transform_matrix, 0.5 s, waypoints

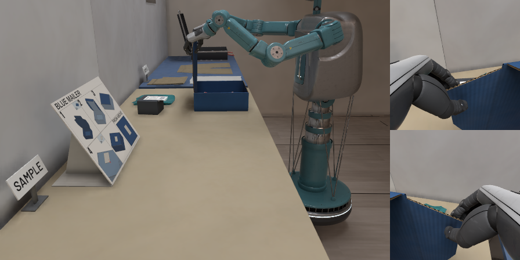R 704 -222 324, 15 56 -81, 98 -21 3, 4, tips 16 40 122, 21 57 124, 4 61 124. L 705 215 322, 14 -56 -82, -98 -22 -2, 13, tips 15 -33 124, 21 -60 125, 4 -61 125. Base. Camera 614 1848 503, 5 -94 -34, -100 -5 -2
right matrix: 0.156 0.977 0.145 0.704 0.800 -0.211 0.562 -0.222 0.580 0.028 -0.814 0.324; gripper: 0.004; thumb: 0.016 0.040 0.122; index: 0.021 0.057 0.124; middle: 0.004 0.061 0.124
left matrix: 0.164 -0.976 0.144 0.705 -0.799 -0.217 -0.560 0.215 0.578 -0.023 -0.816 0.322; gripper: 0.013; thumb: 0.015 -0.033 0.124; index: 0.021 -0.060 0.125; middle: 0.004 -0.061 0.125
base: 0.000 0.000 0.000

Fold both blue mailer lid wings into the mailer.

right gripper: 0.000; thumb: 0.017 0.052 0.118; index: 0.021 0.048 0.121; middle: 0.004 0.054 0.123
left gripper: 0.005; thumb: 0.015 -0.037 0.124; index: 0.021 -0.057 0.126; middle: 0.004 -0.059 0.126
